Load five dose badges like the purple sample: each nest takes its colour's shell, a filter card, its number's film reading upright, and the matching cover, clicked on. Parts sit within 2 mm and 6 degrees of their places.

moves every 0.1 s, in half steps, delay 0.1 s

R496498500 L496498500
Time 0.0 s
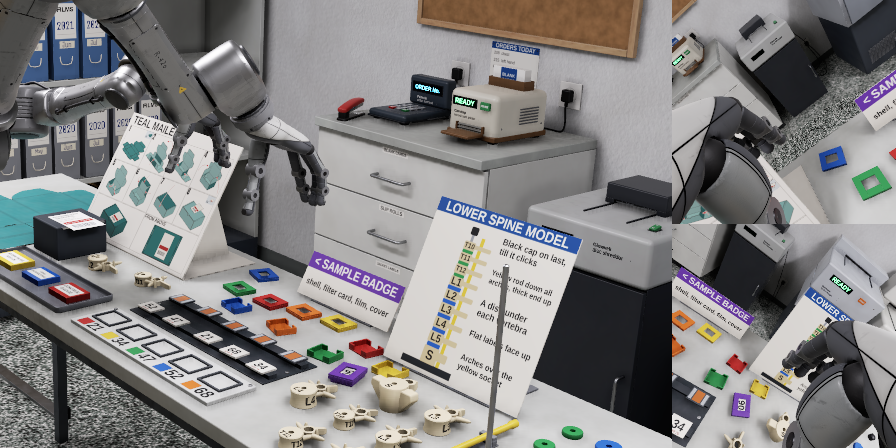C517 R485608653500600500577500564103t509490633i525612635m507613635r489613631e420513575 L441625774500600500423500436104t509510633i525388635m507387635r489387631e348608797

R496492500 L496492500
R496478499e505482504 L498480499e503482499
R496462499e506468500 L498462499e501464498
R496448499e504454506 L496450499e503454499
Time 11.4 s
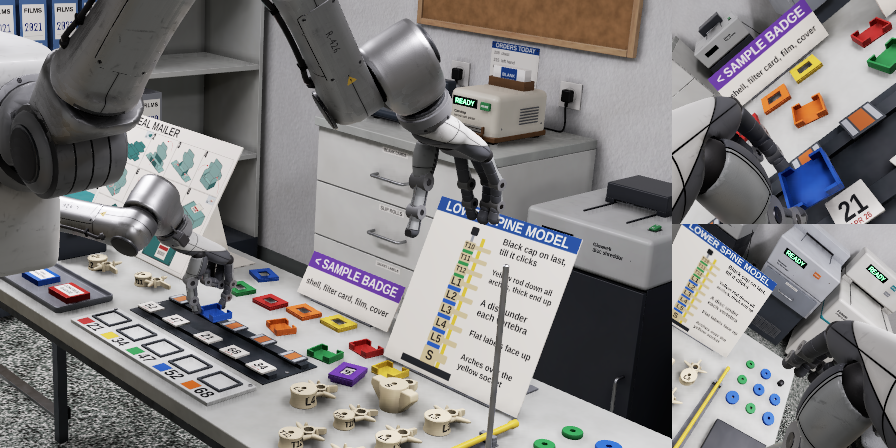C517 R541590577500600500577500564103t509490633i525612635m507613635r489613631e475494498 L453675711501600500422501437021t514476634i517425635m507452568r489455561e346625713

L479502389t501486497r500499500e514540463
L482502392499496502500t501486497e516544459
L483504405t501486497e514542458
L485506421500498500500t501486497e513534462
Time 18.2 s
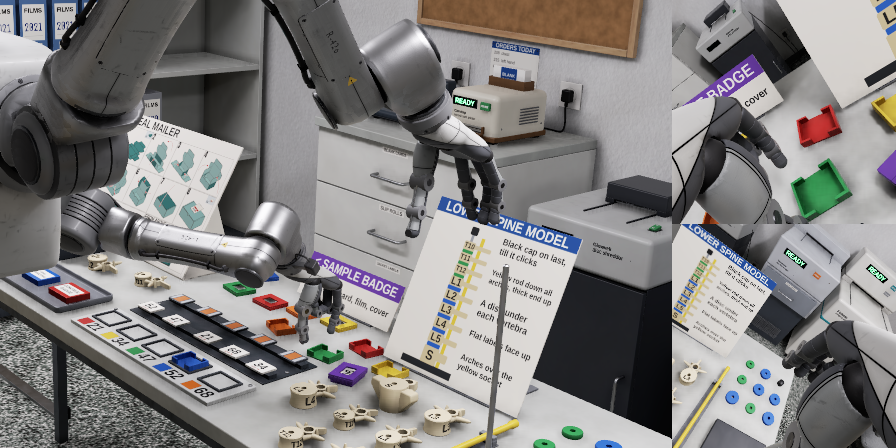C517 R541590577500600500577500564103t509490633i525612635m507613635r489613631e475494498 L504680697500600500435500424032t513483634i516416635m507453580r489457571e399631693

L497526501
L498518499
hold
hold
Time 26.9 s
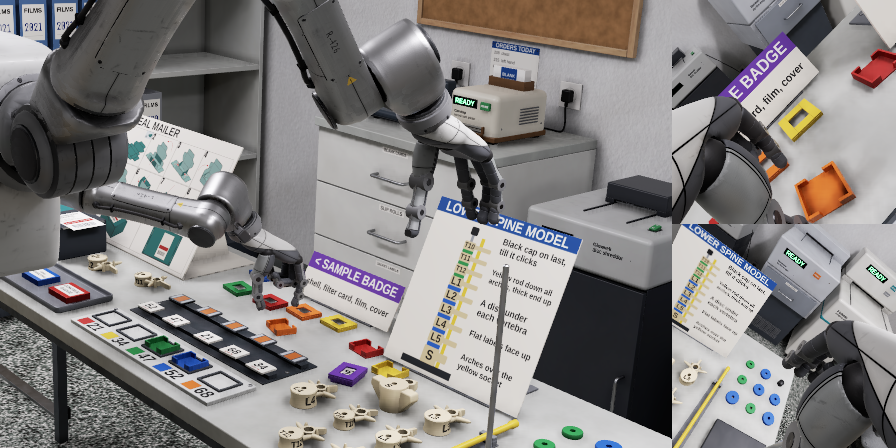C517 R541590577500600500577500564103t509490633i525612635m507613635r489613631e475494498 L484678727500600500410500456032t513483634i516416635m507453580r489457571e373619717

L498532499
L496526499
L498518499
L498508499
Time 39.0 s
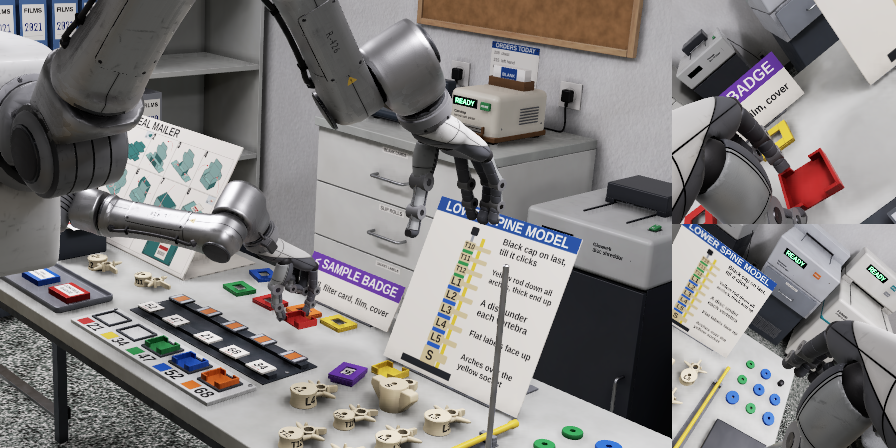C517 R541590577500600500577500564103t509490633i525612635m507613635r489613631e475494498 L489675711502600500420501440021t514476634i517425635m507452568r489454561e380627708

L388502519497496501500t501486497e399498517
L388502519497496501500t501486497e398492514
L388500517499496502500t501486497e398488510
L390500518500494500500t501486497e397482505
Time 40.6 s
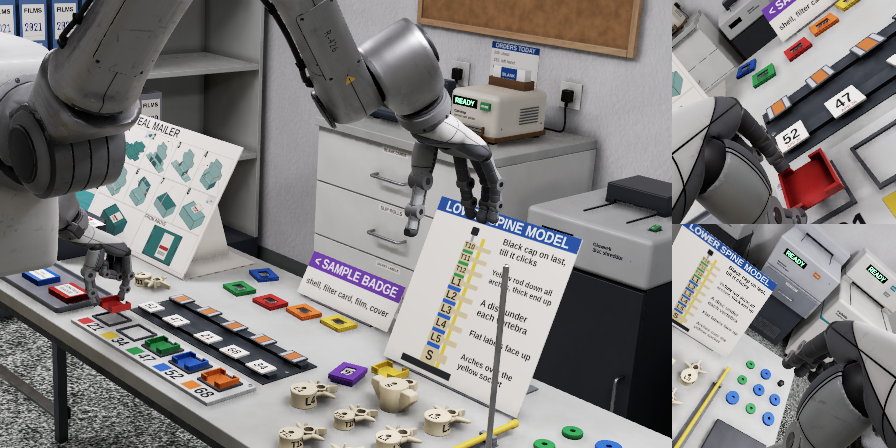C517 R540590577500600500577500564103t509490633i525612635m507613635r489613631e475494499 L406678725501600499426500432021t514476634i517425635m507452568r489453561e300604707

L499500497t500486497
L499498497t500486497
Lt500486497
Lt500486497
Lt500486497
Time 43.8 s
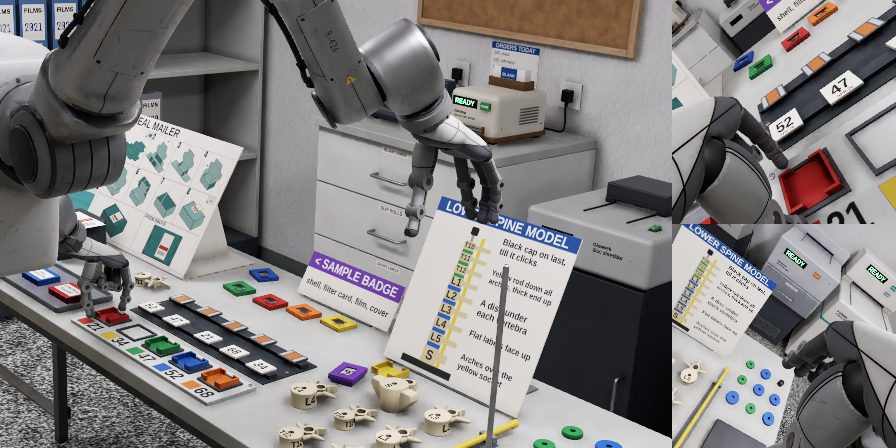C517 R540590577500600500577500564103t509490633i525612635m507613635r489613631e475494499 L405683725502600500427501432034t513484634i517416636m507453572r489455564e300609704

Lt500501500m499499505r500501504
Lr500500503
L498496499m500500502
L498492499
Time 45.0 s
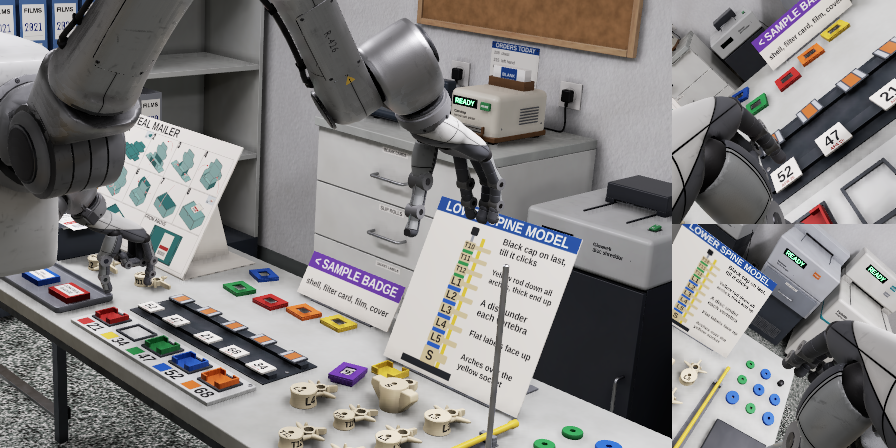C517 R540590577500600500577500564103t509490633i525612635m507613635r489613631e476494499 L418668720501600501420502440040t512488634i517410636m507453580r489457571e310606713

L599498461504534500500
L599496461504536500500
L599496459504538500500e594512523
L599498461505538498500e595504522
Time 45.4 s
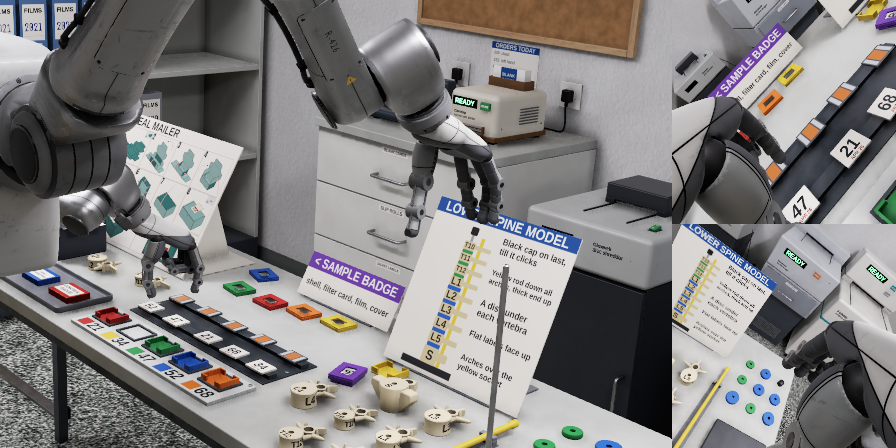C517 R540590577500600500577500564103t509490633i525612635m507613635r489613631e475494499 L440668712502600504408503462040t512488634i517410636m507453580r489457571e329613717

L599498461505540498500e595500520
L597498460504542500500
L596496462504544500500
L596496462505544498500
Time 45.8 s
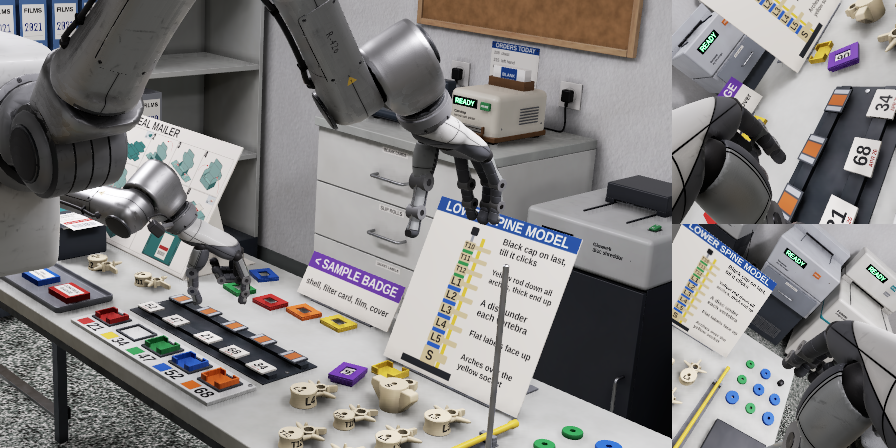C517 R541590577500600500577500564103t509490633i525612635m507613635r489613631e475494498 L462668703503600508400504491040t512488634i517410636m507453580r489457571e350613722

L596496462505542498500
L599498461504542500500
L599498461504540500500
L598496463505540498500
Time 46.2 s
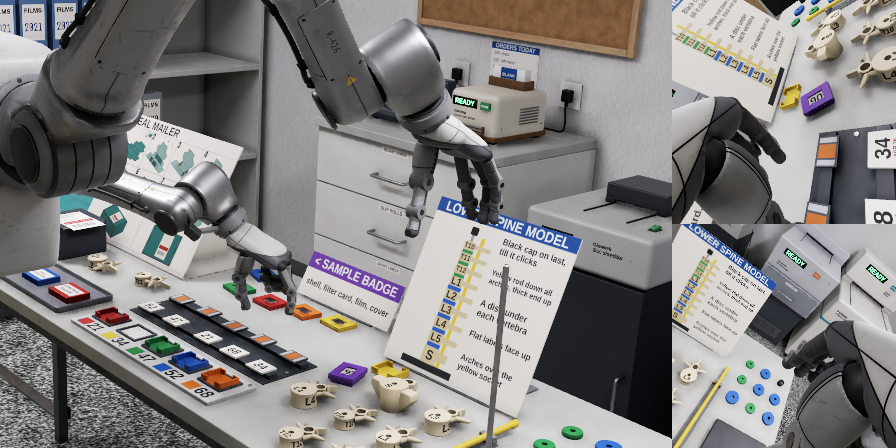C517 R541590577500600500577500564103t509490633i525612635m507613635r489613631e475494498 L483668695506599510403503523040t512488634i517410636m507453580r489457571e373609723

L596496462505538498500
L596496462504536500500
L596496462503534499500
L598496463503532499500
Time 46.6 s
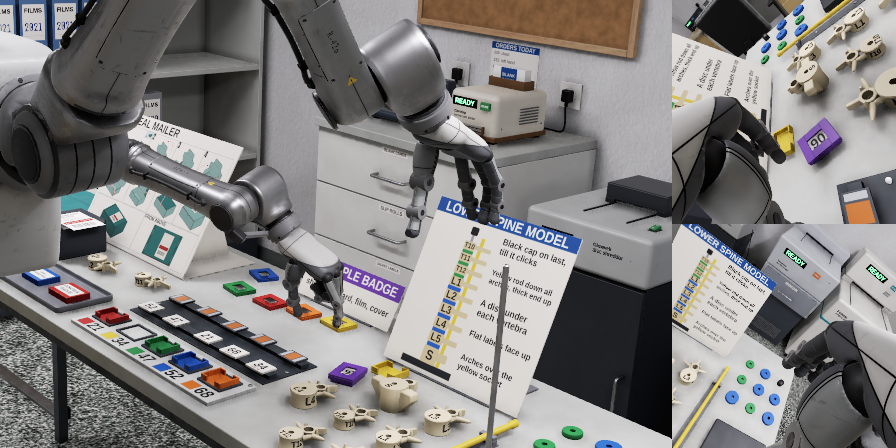C517 R541590577500600500577500564103t509490633i525612635m507613635r489613631e475494498 L505668686509599512413502550040t512488634i517410636m507453580r489457571e397601719

L597502465503528499500
L592510467504524500500
L571524476503518497500
L551534485503512497500
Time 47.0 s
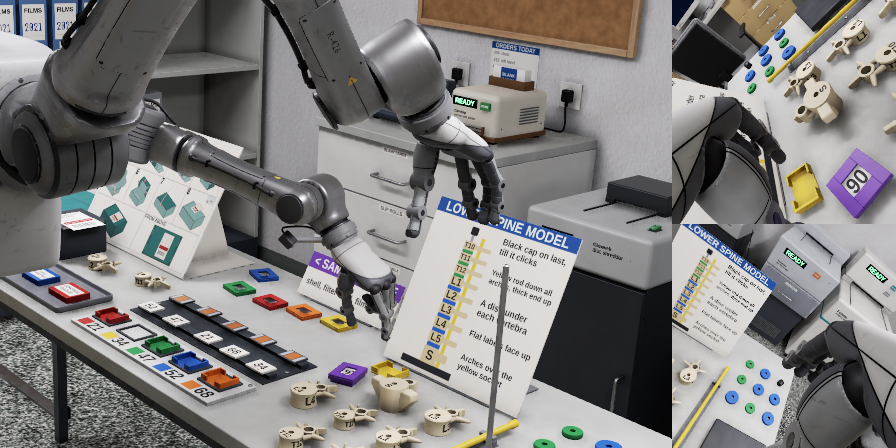C517 R541590577500600500577500564103t509490633i525612635m507613635r489613631e475494498 L526669679511599512426500568040t512488634i517410636m507453580r489457571e420594706

L525536497
L506530502500502500500
L497518503
hold
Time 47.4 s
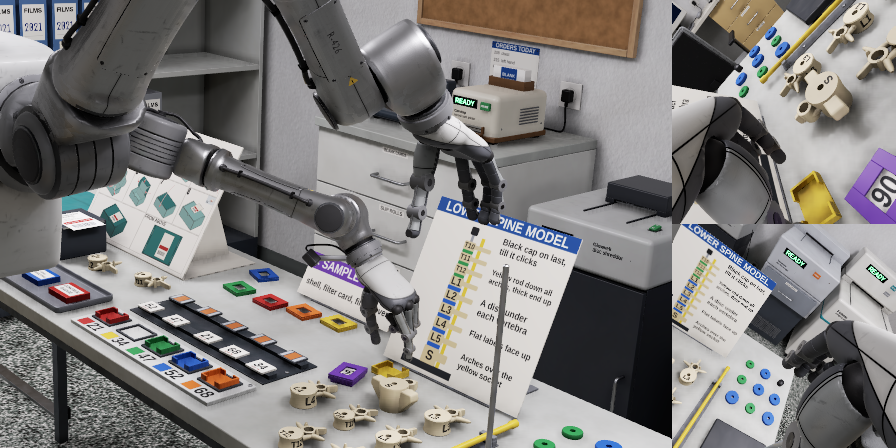C517 R541590577500600500577500564103t509490633i525612635m507613635r489613631e475494498 L534677677512599512430500572040t512488634i517410636m507453580r489457571e429598694

hold
hold
hold
hold
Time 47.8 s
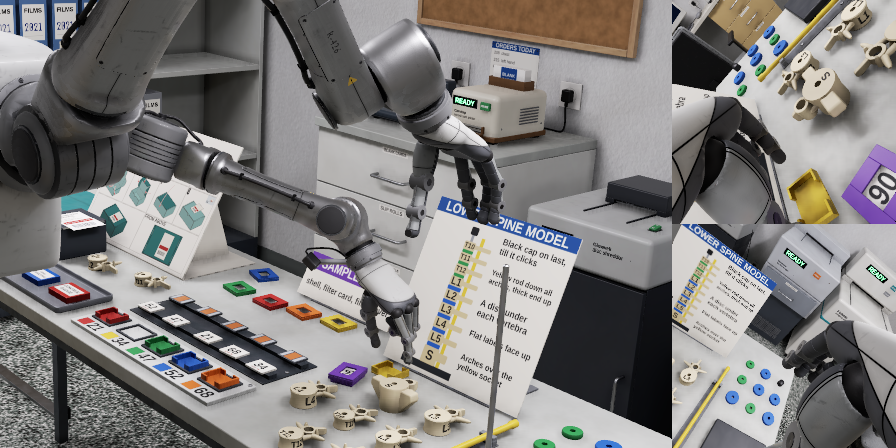C517 R541590577500600500577500564103t509490633i525612635m507613635r489613631e475494498 L534677677513598512430500572040t512488634i517410636m507453580r489457571e429599693

L493496502
hold
hold
hold
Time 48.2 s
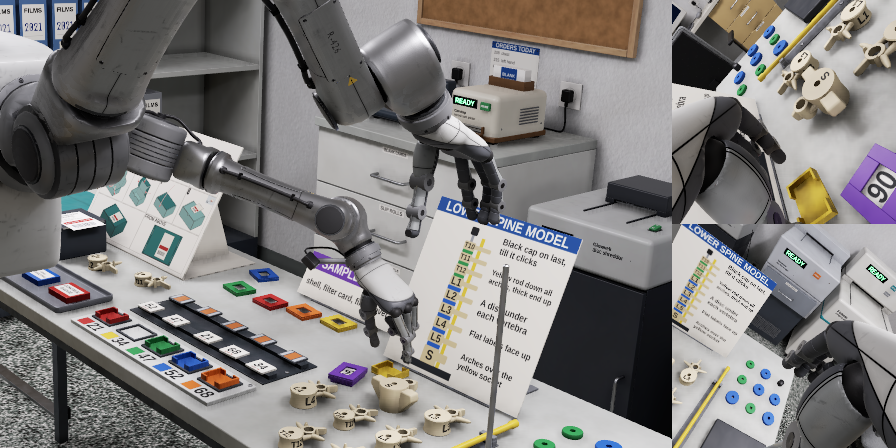C517 R541590577500600500577500564103t509490633i525612635m507613635r489613631e475494498 L534677677513598512430500572040t512488634i517410636m507453580r489457571e429598694

L498506499
L498516499
L500526500
L499532502
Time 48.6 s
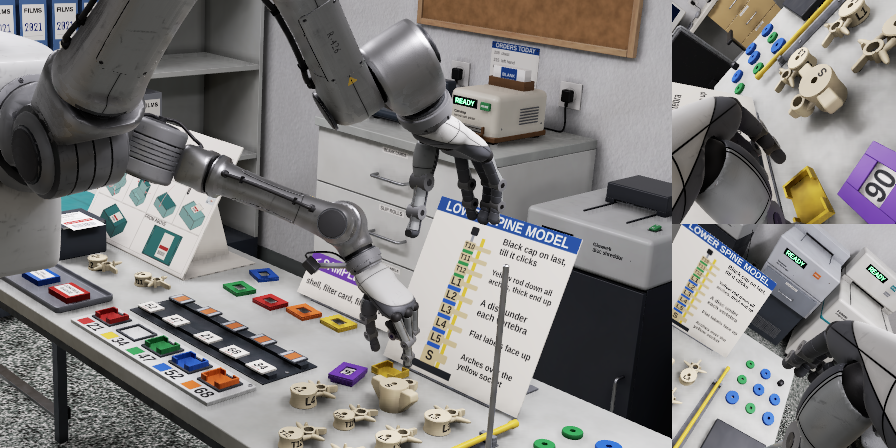C517 R541590577500600500577500564103t509490633i525612635m507613635r489613631e475494498 L534680677513598512431500572040t512488634i517410636m507453580r489457571e429600692

L499528502
L497516503
L496506500
hold
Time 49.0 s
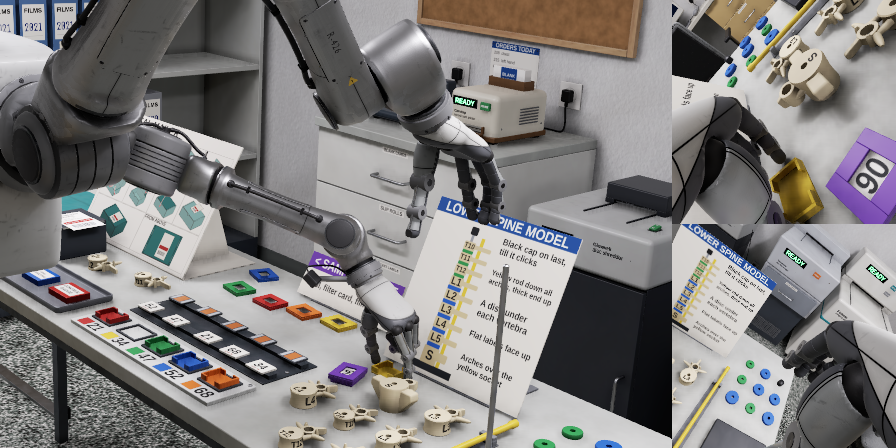C517 R541590577500600500577500564103t509490633i525612635m507613635r489613631e475494498 L535686678512599512430500572040t512488634i517410636m507453580r489457571e431603687

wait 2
Lt500499500i499503500
Lt501497500i500504500
Li500505500
Li500505500
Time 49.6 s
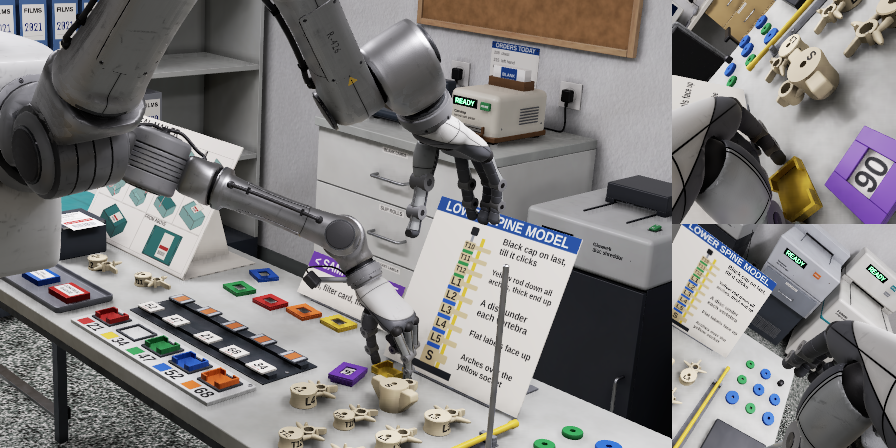C517 R541590577500600500577500564103t509490633i525612635m507613635r489613631e475494498 L535686678513598512430500572038t512487634i516412636m507453580r489457571e431603687

Lt500498500i500505500
Li500506500
Lt500498500i500506500
Lt500501500i500502500
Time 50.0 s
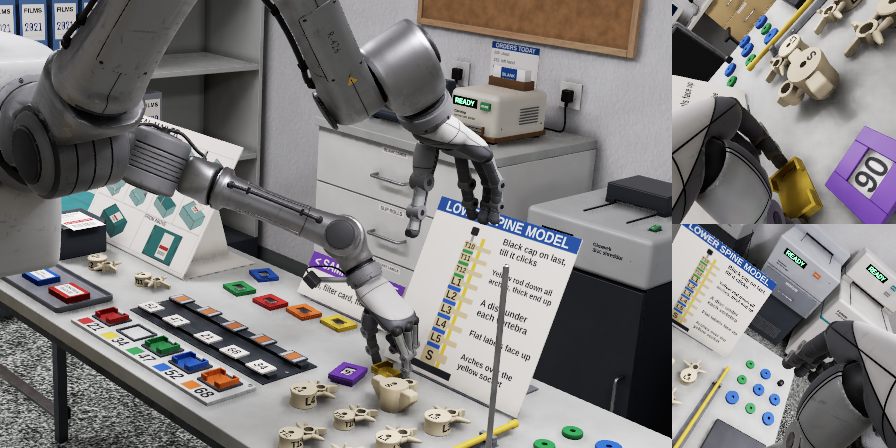C517 R541590577500600500577500564103t509490633i525612635m507613635r489613631e475494498 L535686678513598512430500572033t513485634i516418636m507453580r489457571e431603687

Lt500494500i501506499m500500499r500500499
Lt500488499i501511498m500500496r500500497
Lt501485498i501513497
Lt501486498m500500496r500500497
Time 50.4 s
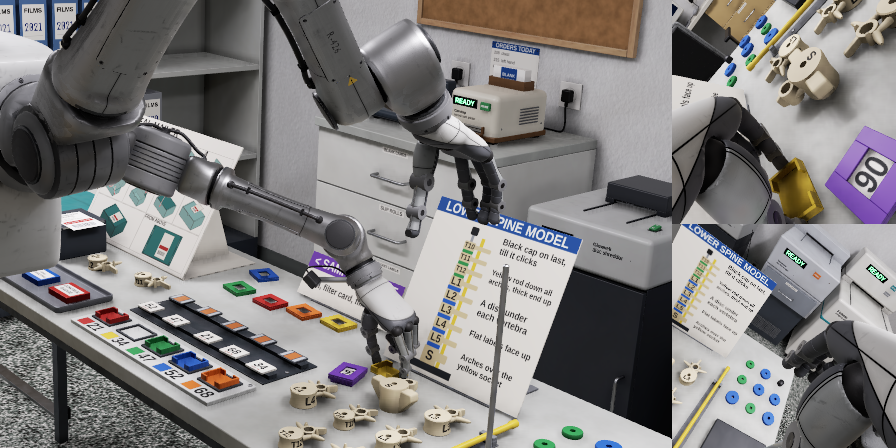C517 R541590577500600500577500564103t509490633i525612635m507613635r489613631e475494498 L535686678513598512430500572031t513485634i517421636m507453579r489457570e431603687

L496490499t501484498i502515497m500500497r500500497
L494478498t501484498m500500497r500500497
L491462496t501484498m500500497r500499497e493478529
L485446494t501484498i501515497m500500497r500499497
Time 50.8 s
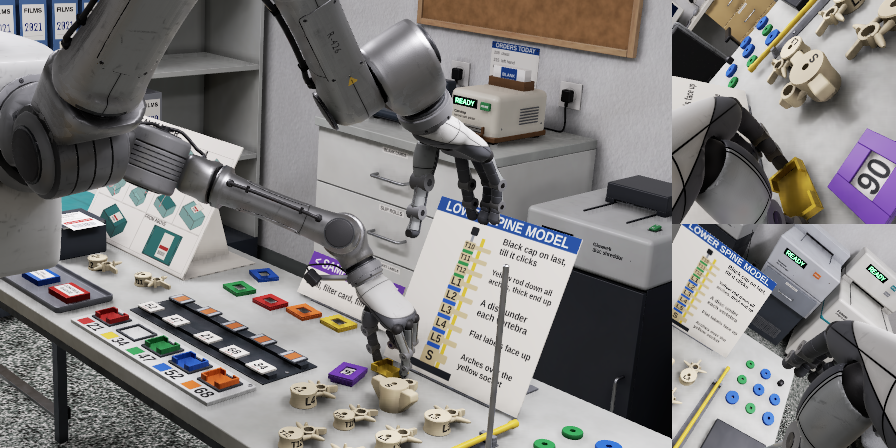C517 R541590577500600500577500564103t509490633i525612635m507613635r489613631e475494498 L535684678513598512430500572030t513484634i517421635m507453574r489457566e431602688

L469436497t501484498m500500497r500499497
L443434504t501484498m500500497r500499497
L418446511t501484498m500499497
L403468518t501484498r500499498
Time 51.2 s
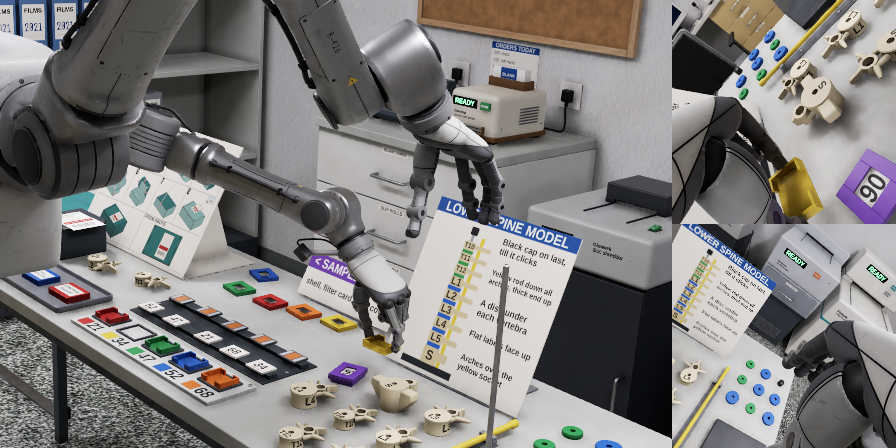C517 R541590577499600500577500564103t509490633i525612635m507613635r489613631e475494498 L529672677513598513430500572030t513484634i516421635m507453570r489455562e423595703

L396486524t501484498m500499499r500498499
L393496527499502502500t501484498e412492560
L393500527t501484498e413492552
L393502527t501484497e409494546
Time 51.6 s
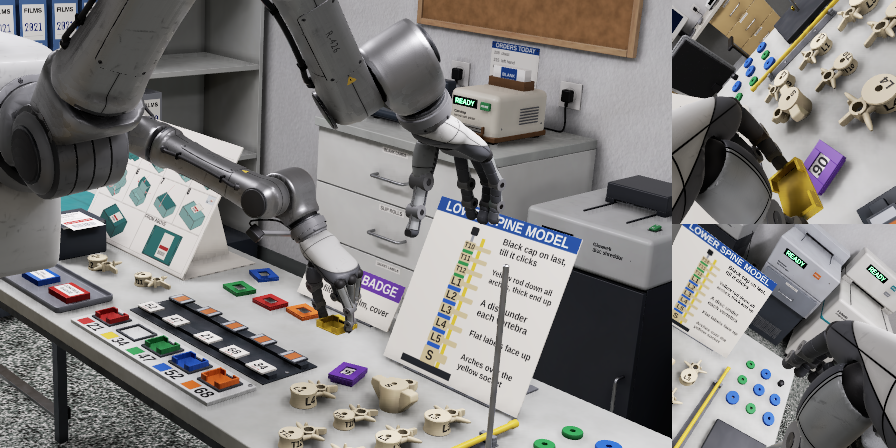C517 R541590577500600500577500564103t509490633i525612635m507613635r489613631e475494498 L508667682513598513431500572031t513484634i516421635m507452568r489453560e404592719

L393502527497502501500t501484497e409492540
L393502527t501485498
L393500527t501485498
L393500527500502500500t501485498
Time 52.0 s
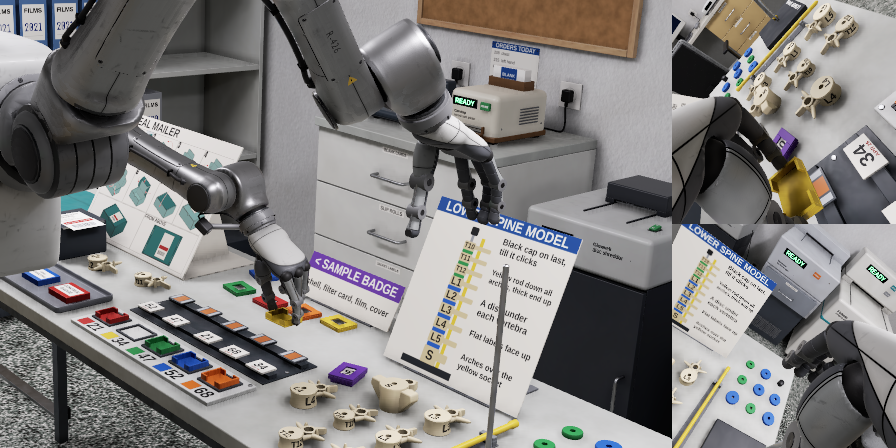C517 R541590577500600500577500564103t509490633i525612635m507613635r489613631e475494498 L486667688513598512431500573031t513484634i516421635m507452568r489453560e384591728

L393502527t501484498
L393502527499502502500t501484498
L395502528t501485498
L395502528t501485498
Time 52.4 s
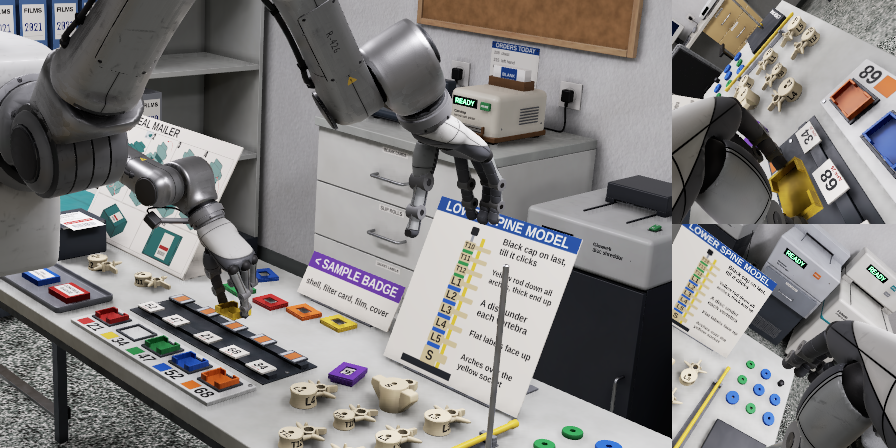C517 R540590577500600500577500564103t509490633i525612635m507613635r489613631e475494498 L463667694514598512432501573031t513484634i516421635m507452568r489453560e363587733

L395502528499502502500t501485498
L394500525t501484498
L396504526t501484498
L398512525t501485498
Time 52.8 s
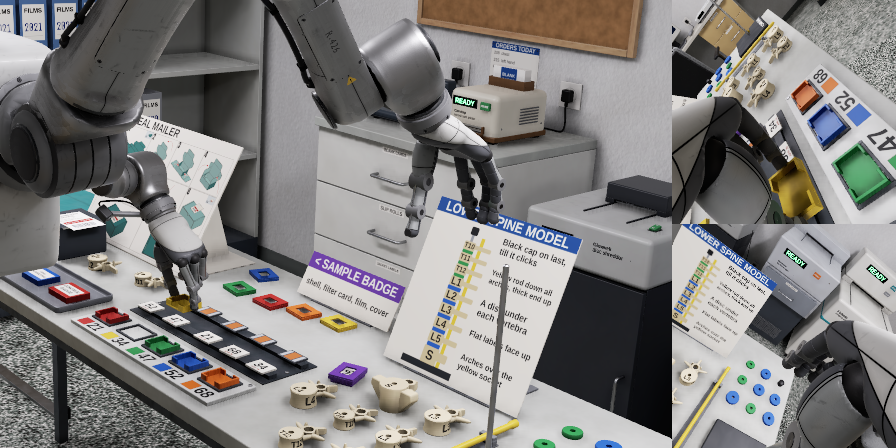C517 R540590577500600500577500564103t509490633i525612635m507613635r489613631e475494498 L441667700514598512433500574031t513484634i516421635m507452568r489453560e343579733

L415524521t500485498
L440538516t500484498
L464546510t500484498
L486538503t500484498
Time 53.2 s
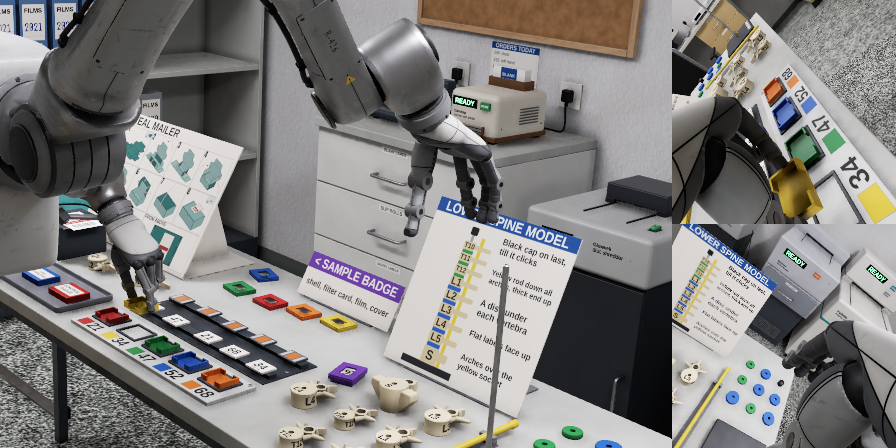C517 R540590577500600500577500564103t509490633i525612635m507613635r489613631e476494498 L423673704514598511433501574031t513484634i516421635m507452568r489453560e330574731

L496524499t500484498
L499510497t500484498
Lt500484498
Lt500484498
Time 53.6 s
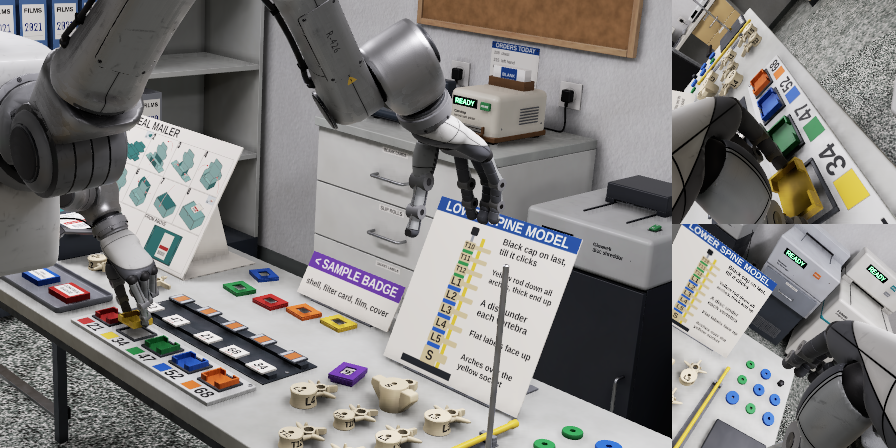C517 R541590577500600500577500564103t509490633i525612635m507613635r489613631e476494498 L421679705513599511433500574031t513484634i516421635m507452568r489453560e330577731

Lt500484498
Lt500484498
Lt500484498
L503500499t500484498
Lt500484498
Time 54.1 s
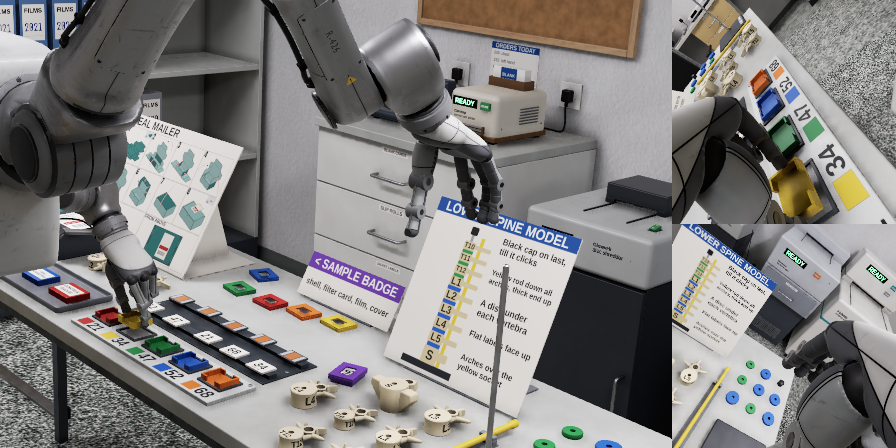C517 R540590577500600500577500564103t509490633i525612635m507613635r489613631e476494498 L422679705513599511433500574031t513484634i516421635m507452568r489453560e330577731

L501498498t500484498
Lt500484498
Lt500484498
L499500497t500484498
L500506496502500501500t500484498
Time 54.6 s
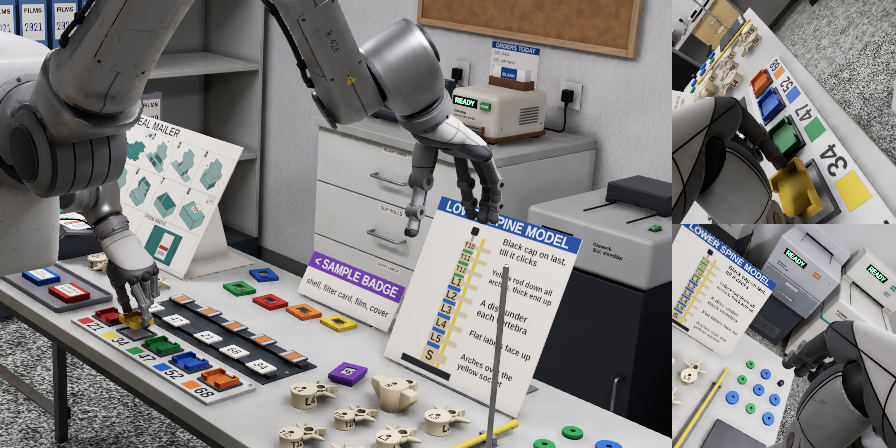C517 R540590577500600500577500564103t509490633i525612635m507613635r489613631e476494498 L422679705513598511433500574031t513484634i516421635m507452568r489453560e331577731

L500514496t500484498
L499514497502500501500t500484498
L501512498t500484498
L501510498t500484498
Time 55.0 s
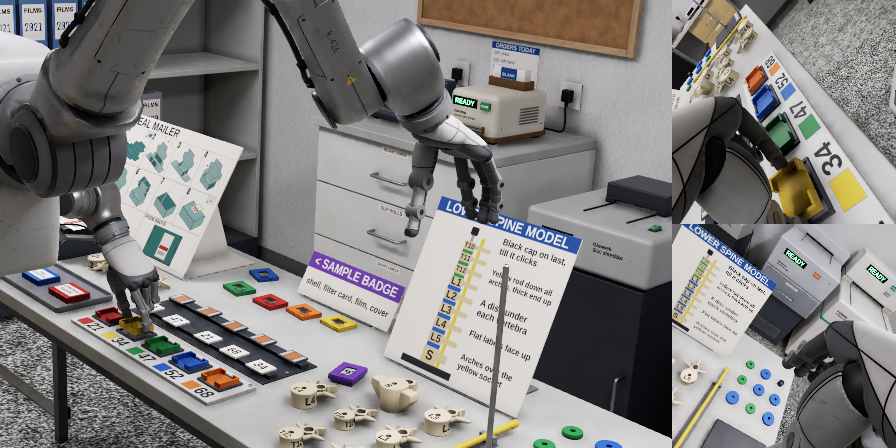C517 R540590577500600500577500564103t509490633i525612635m507613635r489613631e476494498 L422682705512598512433499574031t513484634i516421635m507452568r489453560e331580731

L499508497t500484498e507500503
L498504499t500484498
L498502499t500485498
Lt500484498
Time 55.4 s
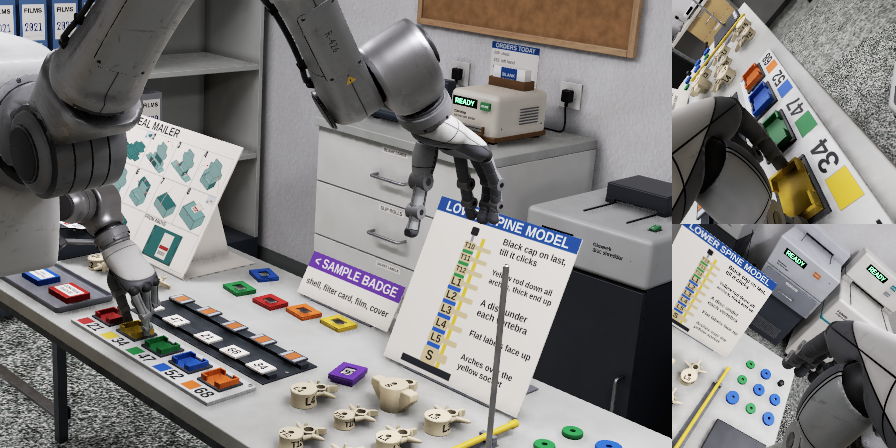C517 R540590577500600500577500564103t509490633i525612635m507613635r489613631e475494498 L422683705512598513433499574031t513484634i516421635m507452568r489453560e332580731

Lt500484498
Lt500488498i502511498
L498498499t500496500i501504500
Lt500501500i500499500
hold
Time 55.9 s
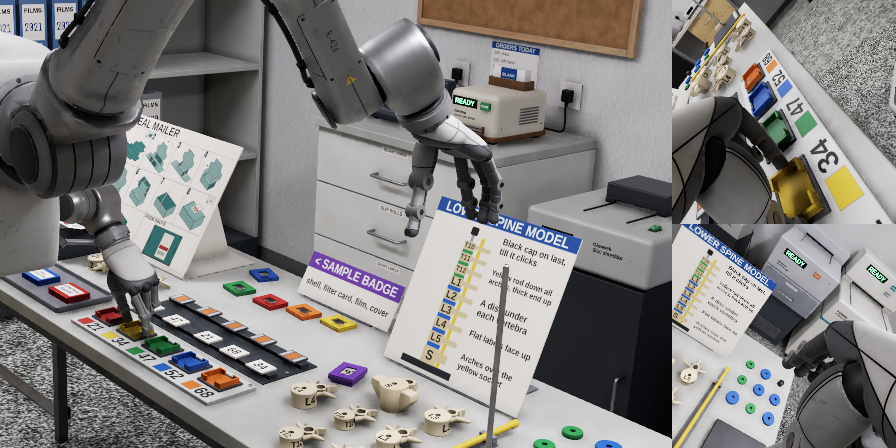C517 R540590577500600500577500564103t509490633i525612635m507613635r489613631e475494498 L422683705512598513433499574032t513485634i517420636m507452568r489453560e332580731

hold
Lt500501500i500499500
Lt500503500i500497500
Lt499506500i500491500m500501504r500502503
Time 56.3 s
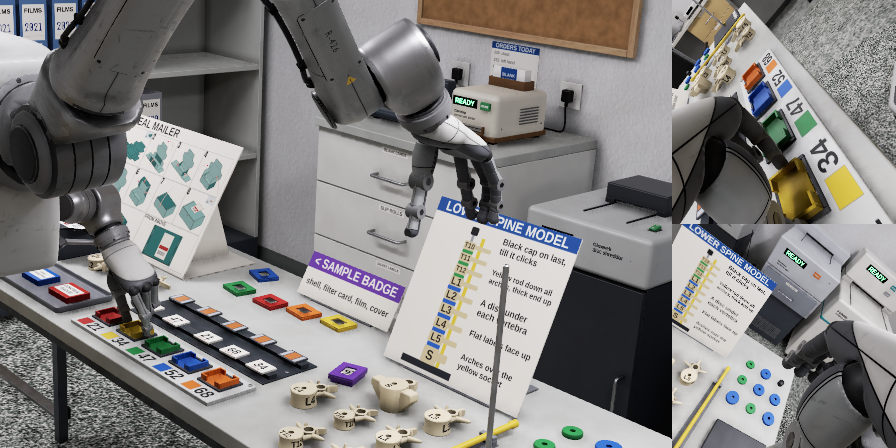C517 R540590577500600500577500564103t509490633i525612635m507613635r489613631e475494498 L422683705512598513433499574035t513486634i516418635m507452568r489453560e332580731

Lt499504500m500501507r500503507
Lt500501500m500502508r500503507
Lt500498500m500500507r500501506
L499496497m500500505r500500504
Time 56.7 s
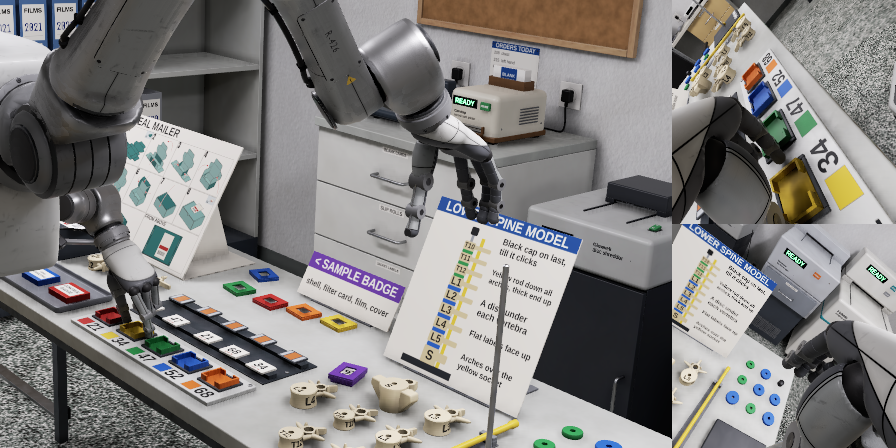C517 R540590577500600500577500564103t509490633i525612635m507613635r489613631e475494498 L422683705512598513433499574042t512490634i516410635m507453575r489456566e332580731

L499492497r500500503
L498478499
L499462502
L504448512
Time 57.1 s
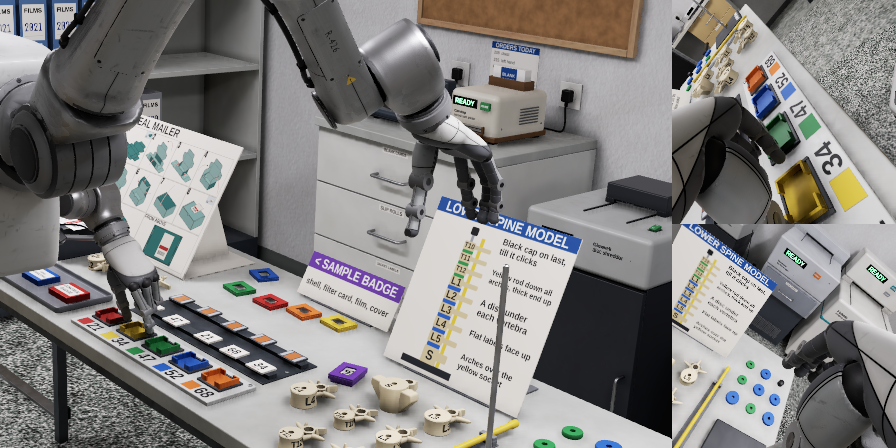C517 R540590577500600500577500564103t509490633i525612635m507613635r489613631e475494498 L422680705512598513433499574040t512488634i516410635m507453580r489456571e332579731

L509444527
L510460530
L509482527
L506494517
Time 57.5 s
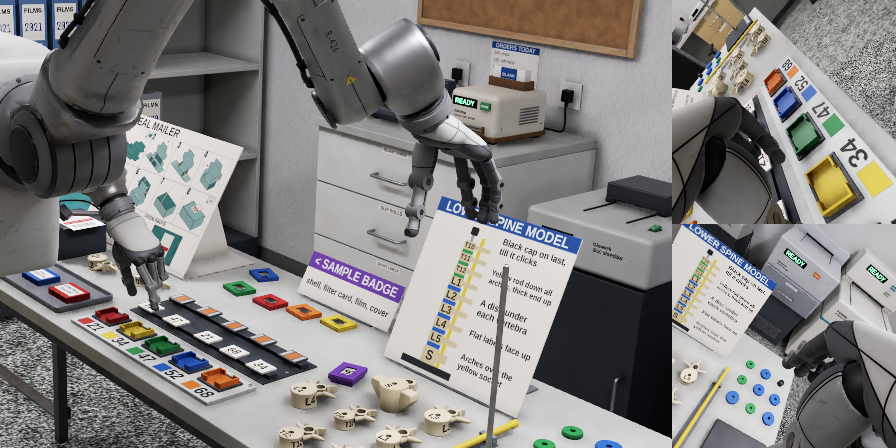C517 R540590577500600500577500564103t509490633i525612635m507613635r489613631e475494498 L424671710513598513433499574040t512488634i516410635m507453580r489456571e332570732

hold
hold
hold
hold
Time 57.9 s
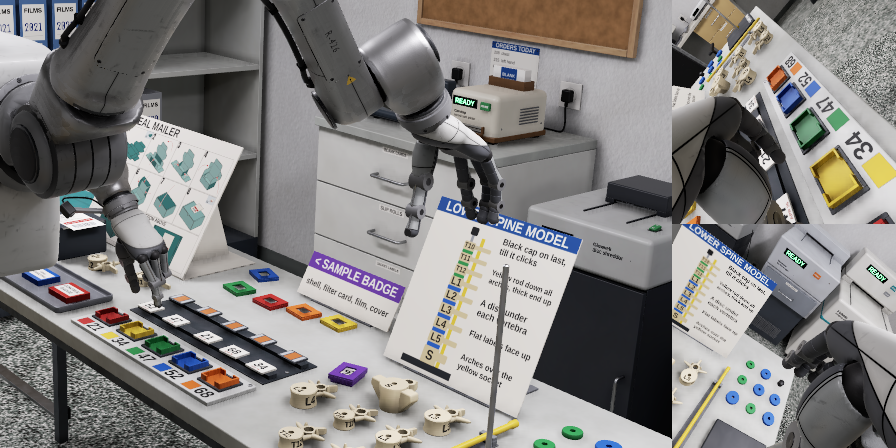C517 R540590577500600500577500564103t509490633i525612635m507613635r489613631e475494498 L425671712512598512433499574040t512488634i516410635m507453580r489456571e333569733

hold
Lt500502500i500497500
Lt499509501i500489501
Lt497516500i500483500
Lt497518499i500483499
Lt498513498i500490498
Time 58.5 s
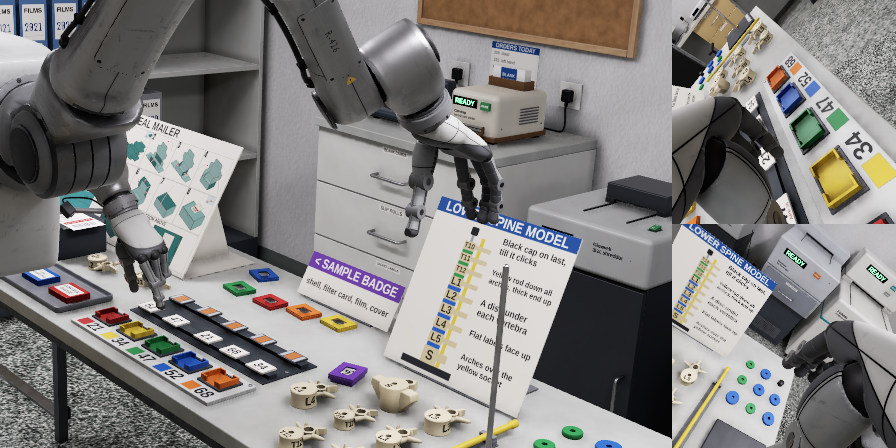C517 R540590577500600500577500564103t509490633i525612635m507613635r489613631e475494498 L425671712512598513433499574050t511494635i516402636m507453580r489456571e333569733

hold
hold
hold
L500500504t500496501i500499500
